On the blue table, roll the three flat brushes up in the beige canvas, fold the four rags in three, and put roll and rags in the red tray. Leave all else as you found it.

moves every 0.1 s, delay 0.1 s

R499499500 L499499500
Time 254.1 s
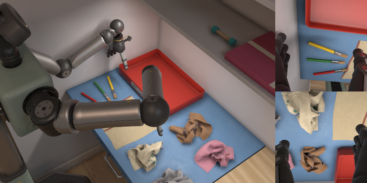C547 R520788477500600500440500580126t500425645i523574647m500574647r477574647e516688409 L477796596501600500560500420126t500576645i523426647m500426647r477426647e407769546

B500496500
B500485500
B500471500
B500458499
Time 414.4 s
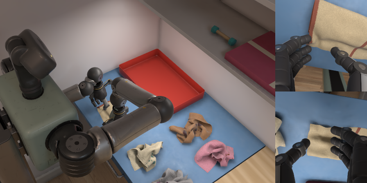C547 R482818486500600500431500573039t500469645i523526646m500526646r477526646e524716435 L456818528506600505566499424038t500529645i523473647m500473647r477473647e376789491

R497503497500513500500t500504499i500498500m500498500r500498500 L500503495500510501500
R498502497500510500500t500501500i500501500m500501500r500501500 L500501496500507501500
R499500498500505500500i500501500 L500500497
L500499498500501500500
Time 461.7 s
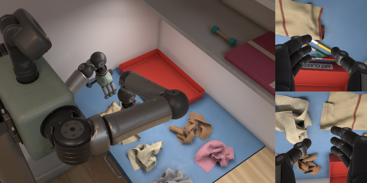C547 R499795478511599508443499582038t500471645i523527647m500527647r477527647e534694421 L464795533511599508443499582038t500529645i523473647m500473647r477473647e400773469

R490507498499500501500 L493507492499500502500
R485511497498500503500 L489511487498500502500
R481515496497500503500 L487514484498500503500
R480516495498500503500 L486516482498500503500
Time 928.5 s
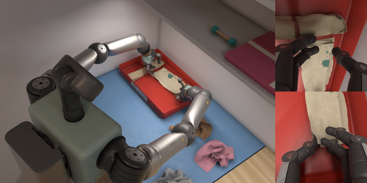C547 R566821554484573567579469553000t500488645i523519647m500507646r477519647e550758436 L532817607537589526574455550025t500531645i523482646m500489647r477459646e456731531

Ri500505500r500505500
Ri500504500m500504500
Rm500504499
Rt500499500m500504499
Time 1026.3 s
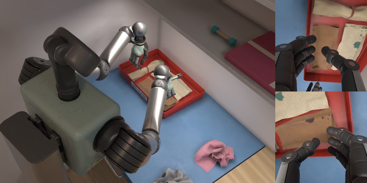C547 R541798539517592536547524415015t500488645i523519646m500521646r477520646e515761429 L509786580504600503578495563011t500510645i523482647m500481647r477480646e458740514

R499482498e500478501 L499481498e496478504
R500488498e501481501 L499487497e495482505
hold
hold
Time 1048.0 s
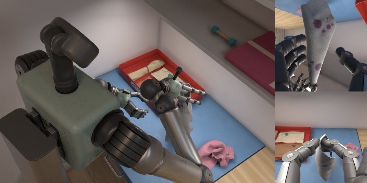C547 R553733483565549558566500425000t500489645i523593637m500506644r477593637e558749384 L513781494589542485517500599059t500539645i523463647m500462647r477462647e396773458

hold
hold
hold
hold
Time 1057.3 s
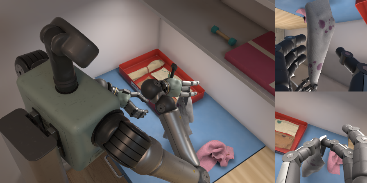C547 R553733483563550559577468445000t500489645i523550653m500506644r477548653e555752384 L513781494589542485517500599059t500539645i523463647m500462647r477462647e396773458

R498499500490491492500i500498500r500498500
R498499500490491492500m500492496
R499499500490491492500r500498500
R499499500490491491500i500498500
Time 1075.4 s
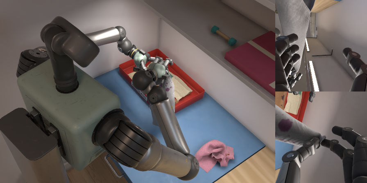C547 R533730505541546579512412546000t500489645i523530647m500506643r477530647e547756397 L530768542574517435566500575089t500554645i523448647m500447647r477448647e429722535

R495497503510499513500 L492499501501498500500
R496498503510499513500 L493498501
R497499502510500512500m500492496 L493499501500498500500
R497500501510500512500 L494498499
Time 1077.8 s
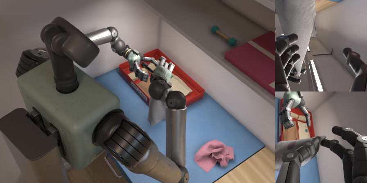C547 R528729506505536593561425526000t500489646i523530647m500505643r477530647e539762391 L522768541575518436565500576089t500554645i523448647m500447647r477448647e418727535

R497502494503494514500 L492499493500502500500
R496501494501494514500 L493498492500502500500
R496501493500493514500 L493498491500503500500
R496502492498492514500 L493497490500504500500
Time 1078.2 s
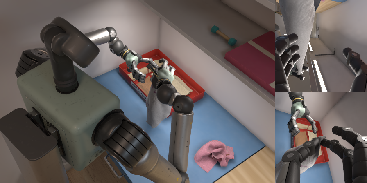C547 R526730504489533594573439531000t500489646i523530647m500505643r477530647e540762386 L519768539573518434567500574089t500554645i523448647m500447647r477448647e416727535

R496503490497491513500 L493496489500504500500e498493503
R496503488497491513500e516490486 L494496487500504500500e496494503
R496504487497492513500e517490482 L494495486500504500500e497496502
R496504486497492513500e514492484 L494495485500504500500
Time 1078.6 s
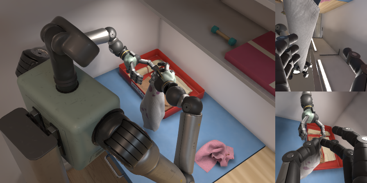C547 R524732500470534589579456543000t500489646i523530647m500505643r477530647e546759381 L516767534569517429572500570089t500554645i523448647m500447647r477448647e413725536

R496504485497491513500e514491484 L495495484500505500500
R497505485496491512500e515489485 L495496484500505500500
R498504484495491510500e515488488 L496495483500505499500
R499504482494490509500e517485487 L497495482500506499500e501494503
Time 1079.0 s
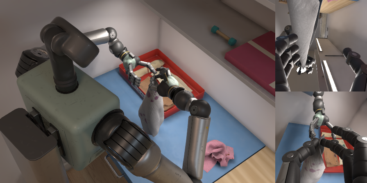C547 R523734494453532582579474555000t500489646i523530647m500505643r477530647e552754374 L514765528564517425576500565089t500554645i523448647m500447647r477448647e412725536

R500505478494490509500e519481484 L498495480500506500500e502493503
R502505476494490509500e519480481 L498495479500506500500
R502504477494491508500e515483485 L499496479500505500500
R502503482495493506500e509489492 L499496483500504500500
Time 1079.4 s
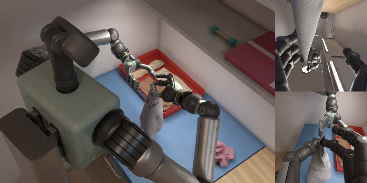C547 R523737484438532571573490568000t500489646i523530647m500505643r477530647e560747367 L514764520557517419582500558089t500554645i523448647m500447647r477448647e411724536

R501502488497495504500e504494497 L499497489500503500500
R500501494e502498500
Re501500501
hold
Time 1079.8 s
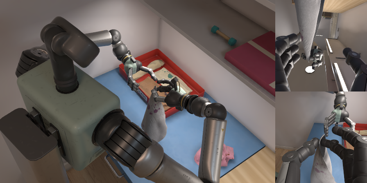C547 R524738480432532566569497572000t500489646i523530647m500505643r477530647e561745365 L514763516554517418584500555089t500554645i523448647m500447647r477448647e412724536

hold
L499499498
hold
hold
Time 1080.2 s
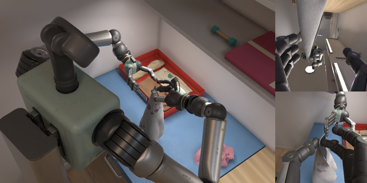C547 R524738480432532566569497572000t500489646i523530647m500505643r477530647e561745365 L514763516554517418584500555089t500554645i523448647m500447647r477448647e412724536

hold
hold
hold
hold
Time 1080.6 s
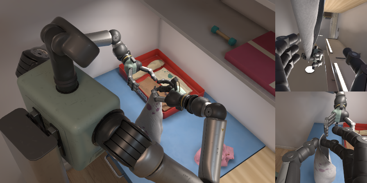C547 R524738480432532566569497572000t500489645i523530647m500505643r477530647e561745365 L514763516554517418584500555089t500554645i523448647m500447647r477448647e412724536

R499499499
hold
L500499500
hold
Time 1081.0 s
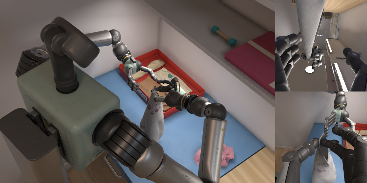C547 R524738480432532566569497572000t500489645i523530647m500505643r477530647e561745366 L514763516554517418584500555089t500554645i523448647m500447647r477448647e412724536

hold
hold
hold
hold
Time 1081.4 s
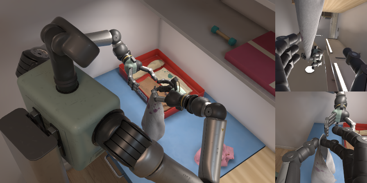C547 R524738480432532566569497572000t500489645i523530647m500505643r477530647e561745366 L514763516554517418584500555089t500554645i523448647m500447647r477448647e412724536

hold
hold
hold
L500506498502500501500t500497500i500503500m500502500r500502500
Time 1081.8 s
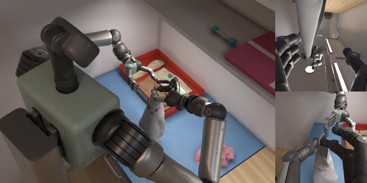C547 R524738480432532566569497572000t500489645i523530647m500505643r477530647e561745366 L514763516554517418584500555089t500554645i523448647m500447647r477448647e412724536

L502514498503500502500t500493500i500506500m500506500r500506500
L505522497504499502500t500490500i500509500m500509500r500509500
L507528495505499503500t500490500i500511500m500511500r500511500
L507531494506499504500i500511500m500511500r500511500
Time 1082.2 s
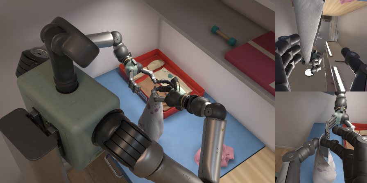C547 R524738480432532566569497572000t500489645i523530647m500505643r477530647e561745366 L516771516554523419583500555076t500547645i523454647m500454647r477454647e415726535

L506530494506499503500t500495500i500511500m500511500r500511500
L506531493506499503500t500495500i500505500m500505500r500505500
L507531492505499504500t500493500i500504500m500505500r500504500
L508529491505500504500t500496500
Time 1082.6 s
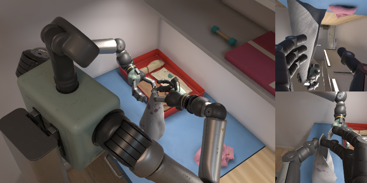C547 R524738480432532566569497572000t500489645i523530647m500505643r477530647e561745366 L519785513553532422583500556059t500541645i523465647m500464647r477465647e420729533

L507529491505500503500t500495500
L508529490506500503500t500498499r500502499
L508528489505500503500t500493498i500504499m500504499r500505499
L507522490504500503500t500499500i500501500m500501500r500501500
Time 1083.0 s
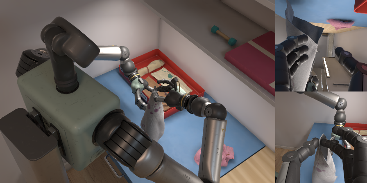C547 R524738480432532566569497572000t500489645i523530647m500505643r477530647e561745366 L523798510551540424583500556052t500536645i523466647m500467647r477467647e427732531

L504516493503499502500t500499500m500499500r500499500
L501508496502499501500
L499502499m500499500
hold
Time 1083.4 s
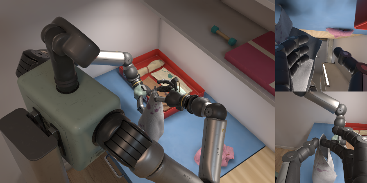C547 R524738480432532566569497572000t500489645i523530647m500505643r477530647e561745366 L525805507551544426582500557050t500535645i523467647m500467647r477467646e429733529

hold
hold
hold
hold
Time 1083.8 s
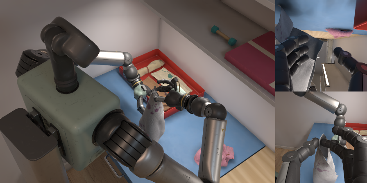C547 R524738480432532566569497572000t500489645i523530647m500505643r477530647e561745366 L525805508551544426582500557050t500535645i523467647m500467647r477467646e429733529

hold
hold
hold
hold
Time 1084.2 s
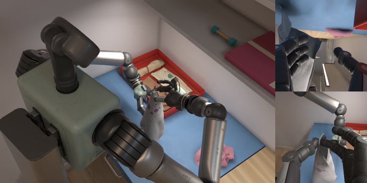C547 R524738480432532566569497572000t500489645i523530647m500505643r477530647e561745366 L525805508551544426582500557050t500535645i523467647m500467647r477467646e429733529

hold
hold
hold
hold
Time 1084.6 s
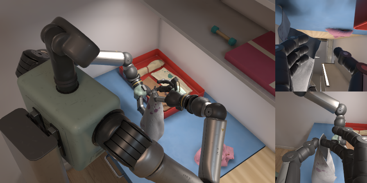C547 R524738480432532566569497572000t500489646i523530647m500505643r477530647e561745366 L525805508551544426582500557050t500535645i523467647m500467647r477467646e429733529

hold
hold
hold
hold
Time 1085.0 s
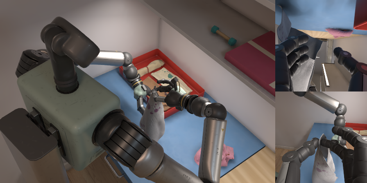C547 R524738480432532566569497572000t500489646i523530647m500505643r477530647e561745366 L525805508551544426582500557050t500535645i523467647m500467647r477467646e429733529

hold
hold
hold
hold
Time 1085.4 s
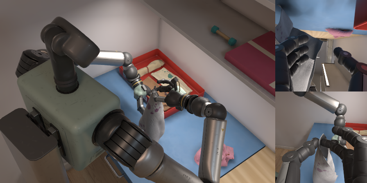C547 R524738480432532566569497572000t500489645i523530647m500505643r477530647e561745366 L525805508551544426582500557050t500535645i523467647m500467647r477467646e429733529

hold
hold
hold
hold
L502499497500502500500t500497500i500504500m500504500r500503500
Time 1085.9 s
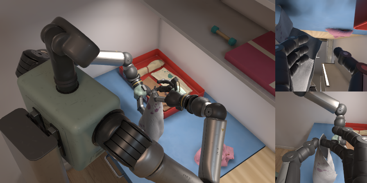C547 R524738480432532566569497572000t500489646i523530647m500505643r477530647e561745366 L525805508551544426582500557050t500535645i523467647m500467647r477467646e429733529

L504500494499503499500t500495500i500505500m500505500r500505500
L508500491498504499500i500505500m500505500
L509500489498505499500t500495500i500505500m500505500r500505500
L510499488498506498500t500495500i500505500m500505500r500505500
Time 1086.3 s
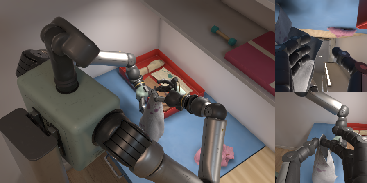C547 R524738480432532566569497572000t500489645i523530647m500505643r477530647e561745366 L528805504547542422586500552040t500530645i523473647m500473647r477472646e437732527

L509499488497506498500t500495500i500503500
L508499488498505498500t500496499i500502499m500502499
L507500488499504499500t500499500i500501500m500501500
L506500487t500498500i500502500m500502500r500501500
